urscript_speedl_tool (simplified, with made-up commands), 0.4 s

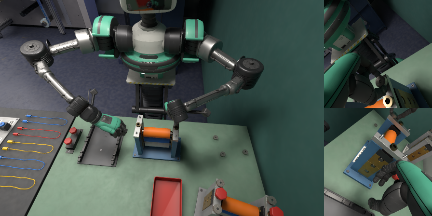R -203 678 399, -1 100 1, 100 1 -8, 34, tips 15 22 124, 24 71 125, 6 71 125, -10 40 66, -21 39 60. L 73 619 433, -1 100 1, -4 1 -100, 10, tips 18 -31 124, 15 -66 125, 7 -45 63, -10 -43 55, -22 -42 51. Base. Camera 849, 1 78 62, 100 -1 0

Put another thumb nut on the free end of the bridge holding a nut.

right: speedl(in_tool([0.000, 0.000, 0.000, 0.00, 0.00, 0.00]), a=5)
right: rq_move(164)
right: set_thumb([0.000, 0.000, 0.000])
right: set_index([0.000, 0.000, 0.000])
right: set_middle([0.000, 0.000, 0.000])
right: set_ring([0.000, 0.000, 0.000])
right: set_little([0.000, 0.000, 0.000])
left: speedl(in_tool([0.000, -0.001, -0.001, 0.00, 0.00, 0.04]), a=5)
left: rq_move(255)
left: set_thumb([0.001, 0.003, 0.003])
left: set_index([0.000, 0.000, 0.000])
left: set_middle([0.000, 0.000, 0.000])
left: set_ring([0.000, 0.000, 0.000])
left: set_little([0.000, 0.000, 0.000])
set_base([0.000, 0.000, 0.000])
